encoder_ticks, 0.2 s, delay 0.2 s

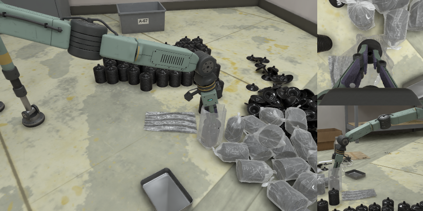R joints -11 79 -109 32 -86 55 -157, 905 330 142, 26 12 -96, 38 -92 -1, 11. Torso joints 155. Camera 961 -375 730, -29 73 -62, 93 38 0
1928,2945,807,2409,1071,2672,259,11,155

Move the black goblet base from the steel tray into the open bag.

1893,2911,818,2335,1079,2655,221,9,155
